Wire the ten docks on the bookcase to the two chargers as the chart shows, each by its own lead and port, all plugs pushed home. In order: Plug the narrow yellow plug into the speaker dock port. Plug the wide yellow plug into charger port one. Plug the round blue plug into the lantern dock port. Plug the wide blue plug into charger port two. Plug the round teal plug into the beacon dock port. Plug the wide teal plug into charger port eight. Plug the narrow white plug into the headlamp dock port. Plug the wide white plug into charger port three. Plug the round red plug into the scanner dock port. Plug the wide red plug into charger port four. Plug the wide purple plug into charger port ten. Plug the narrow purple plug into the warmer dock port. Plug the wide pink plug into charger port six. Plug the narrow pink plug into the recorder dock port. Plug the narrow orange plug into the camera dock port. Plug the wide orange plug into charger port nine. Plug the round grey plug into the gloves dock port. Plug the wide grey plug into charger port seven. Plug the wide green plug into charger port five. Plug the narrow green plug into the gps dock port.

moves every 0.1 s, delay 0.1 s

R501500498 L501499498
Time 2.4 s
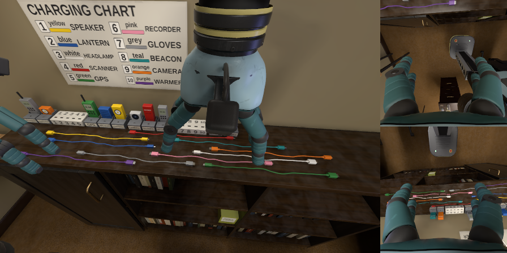C544 R508543287500600500401500516112t519434631i519566631m481566631r481434631e581508271 L424551288500600500599500485112t519566631i519434631m481434631r481566631e389516223 E509544

R501497498 L501496498
R501490499e500491500 L501489499e500491500
R501480499e500482500 L501481499e500482501
R501474499e500475500 L501474498e500475501
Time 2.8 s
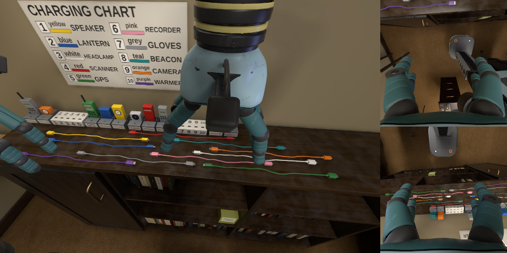C544 R508542287500600500401500516112t519434631i519566631m481566631r481434631e581508271 L424550288500600500599500485112t519566631i519434631m481434631r481566631e389517223 E509544

R501472498e500474500 L501472498e500474501
R501475498e500475500 L501474498e500475500
R501481498e501479501 L501481499e500478500
Re501488501
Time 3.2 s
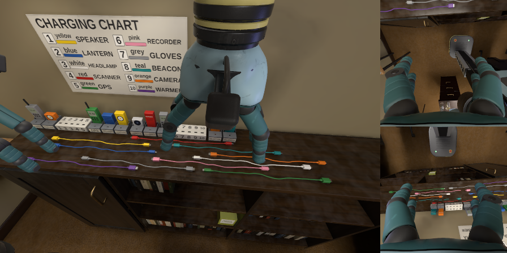C544 R508542287500600500401500516112t519434631i519566631m481566631r481434631e580508271 L424550288500600500599500485112t519566631i519434631m481434631r481566631e389517224 E509544

hold
hold
L502499498
hold
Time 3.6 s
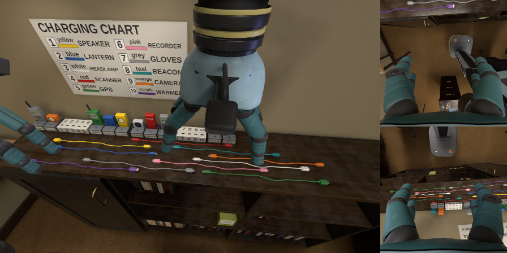C544 R508543287500600500401500516112t519434631i519566631m481566631r481434631e581508271 L424551288500600499599500485112t519566631i519434631m481434631r481566631e389516223 E509544

hold
L501499498 E497500
E483498
E466496
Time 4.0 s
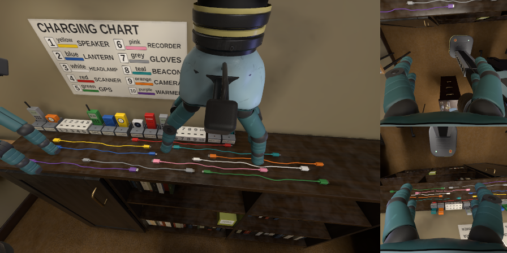C544 R508543287500600500401500515112t519434631i519566631m481566631r481434631e580508272 L424551287500600499599500486112t519566631i519434631m481434631r481566631e389516223 E509544

E460496
E471497
hold
hold
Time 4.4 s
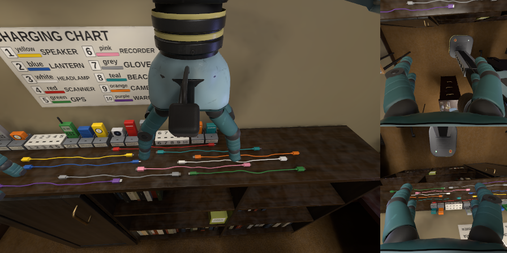C543 R500543288500600500400500501112t519434631i519566631m481566631r481434631e573508283 L416551275500600499600500500112t519566631i519434631m481434631r481566631e391517206 E501543

hold
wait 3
R502500499
R504501503500502501500
R510505511499507503500e512511507
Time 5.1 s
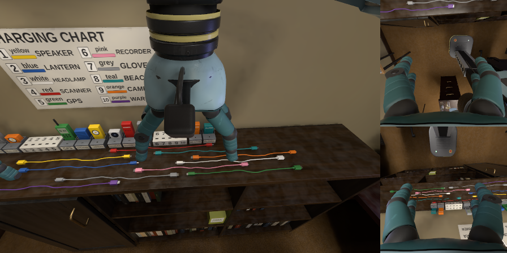C543 R499544288500600500400500500112t519434631i519566631m481566631r481434631e573508283 L416551274500600499600500501112t519566631i519434631m481434631r481566631e391517205 E500543

R518511523499514506500e523524513
R528520536498522508500e534537516
R539531546497531510500e543550514
R550544552495539509500e551562509
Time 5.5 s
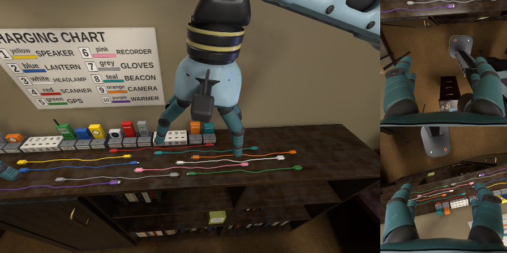C543 R506549298492600498402492520112t519434631i519566631m481566631r481434631e581516288 L416551275500600500600500501112t519566631i519434631m481434631r481566631e391517206 E500543

R561557551495545507500e555569499
R570569545494550504500e556571486
R577577534494552499500e555566472
R581580520495552495500e549558462 Le500499502
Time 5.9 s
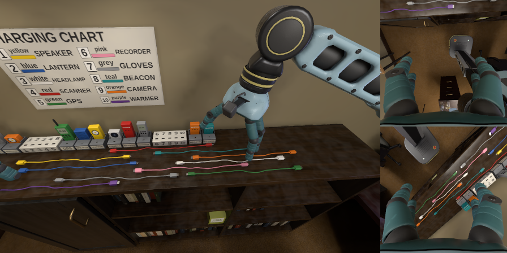C543 R527570316482598498431488571112t519434631i519566631m481566631r481434631e600540287 L416551274500600499600500501112t519566631i519434631m481434631r481566631e391517205 E500543

R580577507495548491500e541546456
R574567496496542489500e534532455
R564554489497534488500e525521460
R549539487498526489500e517513469
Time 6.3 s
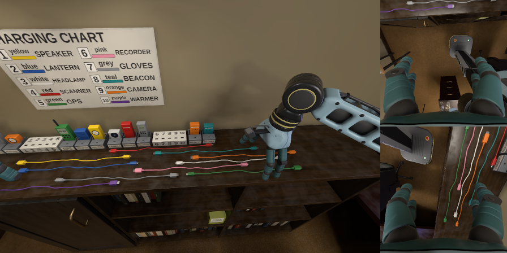C543 R555598319491600500481498598112t519434631i519566631m481566631r481434631e616558273 L416551274500600500600500501112t519566631i519434631m481434631r481566631e390517205 E500543

R531523490499516492500e510507480
R514511494
R504503498500502498500
hold
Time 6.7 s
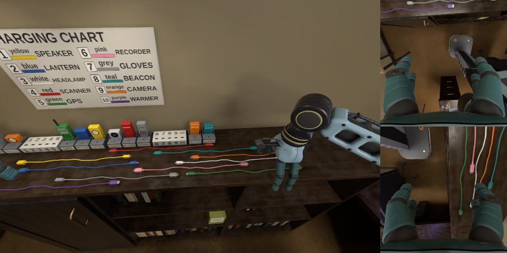C543 R566606316499600500500500600112t519434631i519566631m481566631r481434631e621561264 L416551275500600499600500501112t519566631i519434631m481434631r481566631e390517206 E500543

hold
hold
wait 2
R500499498
R500499498
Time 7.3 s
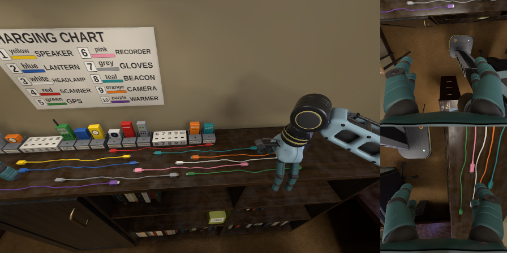C543 R567606316500600500500500600112t519434631i519566631m481566631r481434631e621561264 L416551274500600499600500501112t519566631i519434631m481434631r481566631e390517206 E500543

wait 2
L501500499
L505502500500498497500
L512505504500495491500e500499502
L523508508500491484500e499498504
L533509513499486476500e498498506
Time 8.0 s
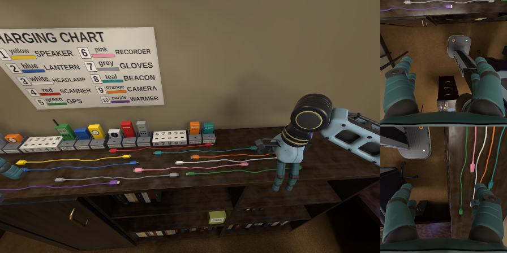C543 R567606316500600500500500600112t519434631i519566631m481566631r481434631e621561264 L418552275504600499600496503112t519566631i519434631m481434631r481566631e390517206 E500543

L544507517496479468500e497499508
L551503523493471460500e496500509
L554495531488462453500e495500510
L551486542482452447500e494501511
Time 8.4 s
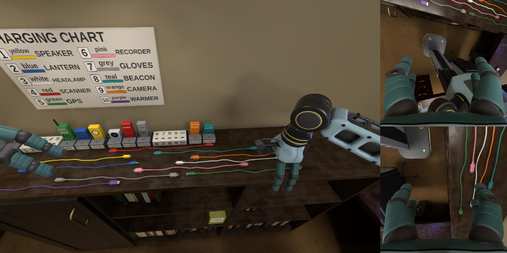C543 R567606316500600500500500600112t519434631i519566631m481566631r481434631e621561264 L433555282539592500588462528112t519566631i519434631m481434631r481566631e390516209 E500543

L540479555474443443500e494502512
L521477569466437439500e493504513
L497482579459433437500e491508513
L474494583454431436500e487514512
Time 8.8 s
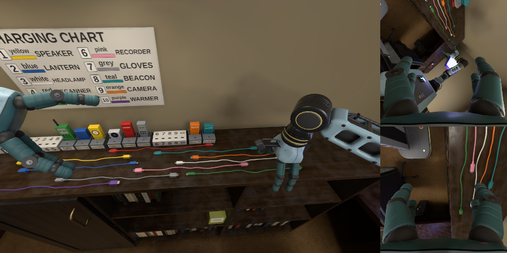C543 R567606316500600500500500600112t519434631i519566631m481566631r481434631e621561263 L450548301583550523513442581112t519566631i519434631m481434631r481566631e387516214 E500543

L455514578450431436500e484520511
L444541565446433439500e482525511
L442571545440436443500e482529512
L450597519434440447500e483533513
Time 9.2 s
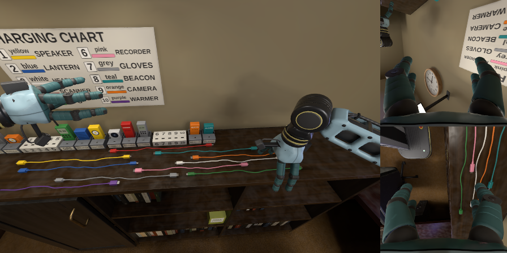C543 R567606316500600500500500600112t519434631i519566631m481566631r481434631e621561263 L437550332566517574425523562112t519566631i519434631m481434631r481566631e382521219 E500543

L464610494431446454500e483536514
L479604476434453463500e484540516
L489584472442462473500e485544520
L493560477452469484500e488546527
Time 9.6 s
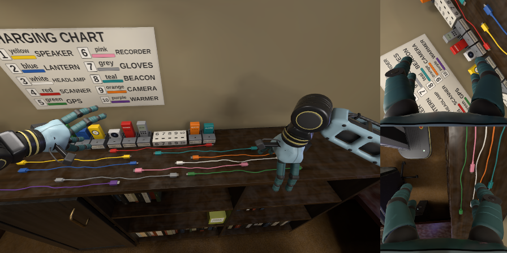C543 R567606316500600500500500600112t519434631i519566631m481566631r481434631e621561263 L421587334529555578449578463112t519566631i519434631m481434631r481566631e376533224 E500543

L495539484459475492500e491544533
L498526487464479497500e494540537
L501517487468483500500
L504509486471486503500
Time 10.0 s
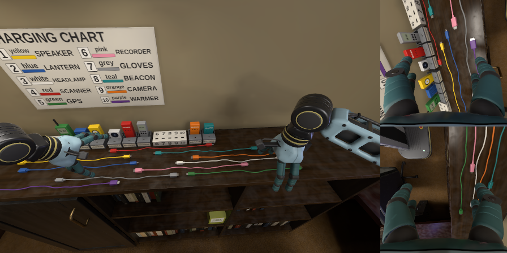C543 R567606316500600500500500600112t519434631i519566631m481566631r481434631e621561263 L418606327518587547482549415112t519566631i519434631m481434631r481566631e373548234 E500543

L505503485474489505500e505524539
L504498486477491507500e506517536
L503495487481494507500e507510531
L503493489485496507500
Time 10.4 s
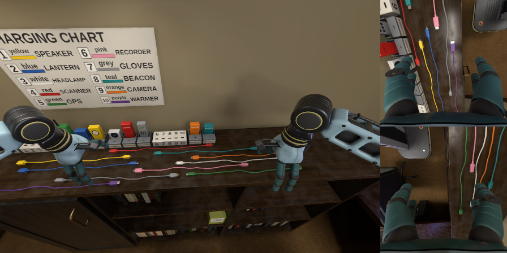C543 R567606316500600500500500600112t519434631i519566631m481566631r481434631e621561263 L419609321509598517495518402112t519566631i519434631m481434631r481566631e374557246 E500543

L503493491488497506500
L501494494492498505500
hold
L500498498
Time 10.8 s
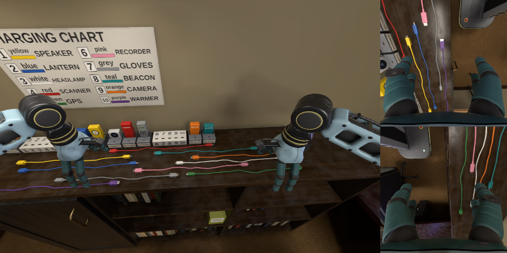C543 R567606316500600500500500600112t519434631i519566631m481566631r481434631e621561263 L419606318501600501499501400112t519566631i519434631m481434631r481566631e376559254 E500543

hold
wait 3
L501499498
hold
L500499498
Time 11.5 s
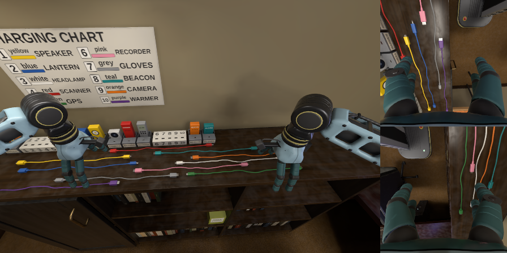C543 R567606316500600500500500600112t519434631i519566631m481566631r481434631e621561263 L419606318500600500499500400112t519566631i519434631m481434631r481566631e376559254 E500543

hold
hold
hold
R500502504t500511500i500490500m500490500r500510500 L503502504t500489500i500511500m500511500r500489500
R501506510t500512500i500488500m500488500r500512500 L507506510t500488500i500512500m500512500r500488500
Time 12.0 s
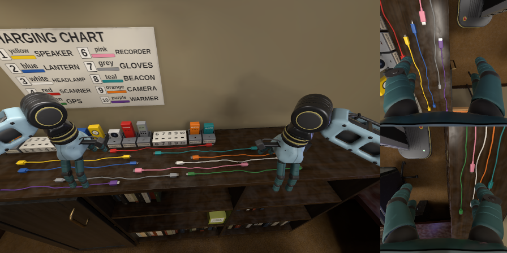C543 R567606316500600500500500600112t519434631i519566631m481566631r481434631e621561263 L419606317500600500499500400112t519566631i519434631m481434631r481566631e376559254 E500543

R501510518t500511500i500489500m500489500r500511500 L511510517t500489500i500511500m500511500r500489500
R500512523t500511499i500490499m500490499r500510499 L514512522500499500500t500489499i500511499m500511499r500490499
R500514526t500511500i500489500m500489500r500511500 L516513525t500489500i500511500m500511500r500489500
R500514526t500511500i500489500m500489500r500511500 L517514525t500489500i500511500m500511500r500489500
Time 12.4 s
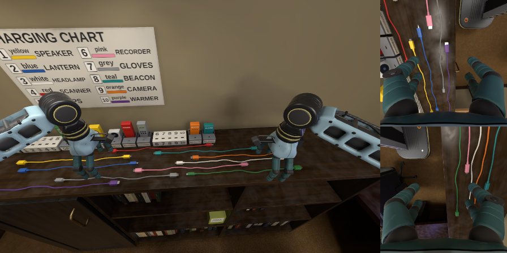C543 R567610323500600499500501600085t519450631i519552631m481551631r481448631e619563267 L423610324500600500500500400085t519550631i519449631m481449631r481551631e379562261 E500543

R501514526t500512500i500488500m500488500r500512500 L517514525t500488500i500512500m500512500r500488500
R500513526t500512500i500489500m500489500r500511500 L516513525t500488500i500511500m500511500r500489500
R500514526t500512500i500489500m500489500r500511500 L516513525t500488500i500511500m500511500r500489500
R500514526t500512500i500488500m500489500r500512500 L516513525t500488500i500512500m500512500r500488500
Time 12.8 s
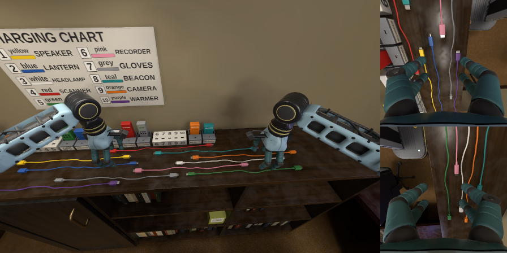C543 R567615333500600499500501600057t519465631i519539631m481538631r481461631e615566272 L429615334500600499500499400057t519535631i519462631m481462631r481538631e385567270 E500543

R500514527t500512500i500488500m500488500r500512500 L516514525t500488500i500512500m500512500r500488500
R500513526t500512500i500488500m500488500r500512500 L516513525t500490500i500512500m500512500r500488500e522503524
R500511522t500506500i500487500m500487500r500513500 L513511521t500494500i500507500m500507500r500493500e520502521
R501509516t500505500i500494500m500494500r500506500 L510509516501500501500t500497500i500506500m500506500r500494500
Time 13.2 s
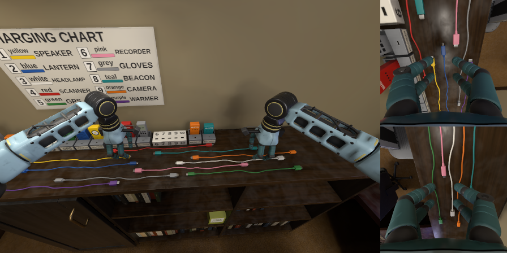C543 R567620343500600499500501600030t519479631i519525632m481525632r481475632e609568278 L435620343500600499500499400031t519522631i519475631m481475631r481525631e393570278 E500543

R500505509i500494500m500494500r500506500 L506505508t500497499i500504499m500504499r500496499
Rt500506499i500494498m500494498r500506498 Lt500492498i500511497m500511497r500489497
Rt500501500i500497500m500497500r500502500 Lt500499500i500502500m500502500r500498500
Ri500499500m500499500r500501500 Lt500502501
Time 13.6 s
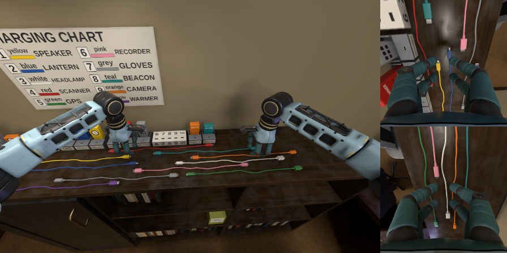C543 R567622347500600500500500600017t519484631i519517631m481518631r481483631e606569281 L437622347499600500500500400017t519516630i519482630m481482630r481518630e396570282 E500543

Rt500498500 Lt500504501
hold
B500504500
B499511501
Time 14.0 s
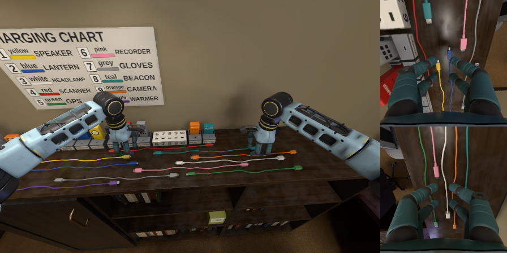C543 R567622347500600500500500600018t519483631i519517631m481517631r481483631e606569281 L437622347499600500500500400022t519519631i519481631m481481631r481519631e396570282 E500543

B499519502
L495500498500500499500 B498527503
B498534504
B498540504
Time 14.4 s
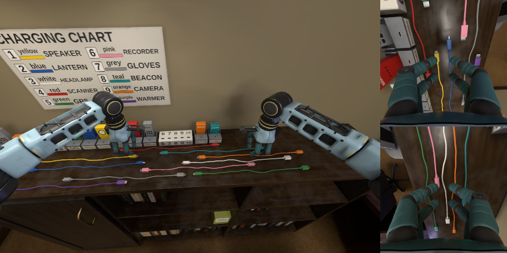C543 R566622347500600500500500600018t519483631i519517631m481517631r481483631e607569281 L436622347499600500500500400023t519519631i519481631m481481631r481520631e397570282 E500543

B497546504
B497552505
B497556506
B496560506
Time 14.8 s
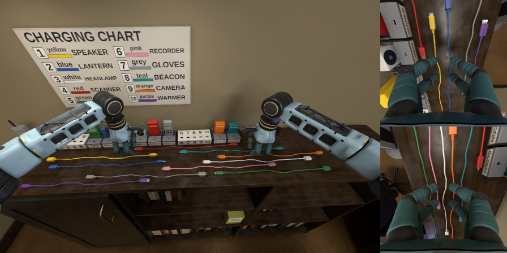C543 R566622347500600500500500600018t519483631i519517631m481517631r481483631e609569280 L436622347500600500500500400023t519519631i519481631m481481631r481520631e399570282 E500543

L498500499 B496563506
B496564507
B496565507
B496565506
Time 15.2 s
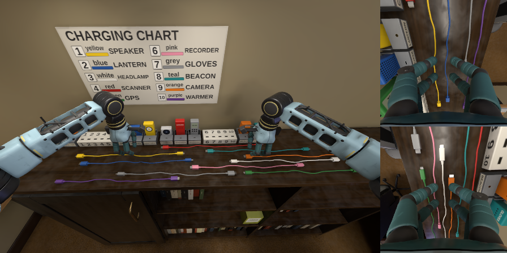C543 R567622347500600500500500600018t519483631i519517631m481517631r481483631e610569281 L437622347500600500500500400023t519519631i519481631m481481631r481520631e400570282 E500543

B496564506
B496562506
B496559506
B496555506
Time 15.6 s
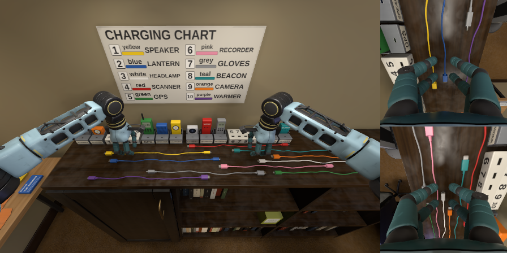C543 R567622347500600500500500600018t519483631i519517631m481517631r481483631e610569281 L437622347500600500500500400023t519519631i519481631m481481631r481520631e400570282 E500543

B497551505
B497545504
B498539504
B498532504
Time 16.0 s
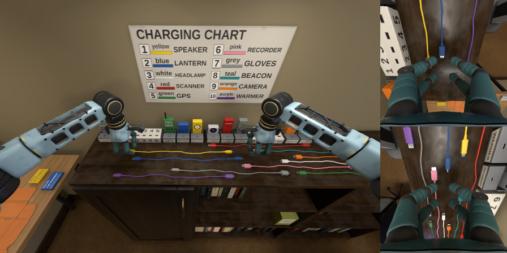C543 R567622347500600500500500600018t519483631i519517631m481517631r481483631e610569281 L437622347500600500500500400023t519519631i519481631m481481631r481520631e400570282 E500543

B499525503
B499517502
B499509501
hold
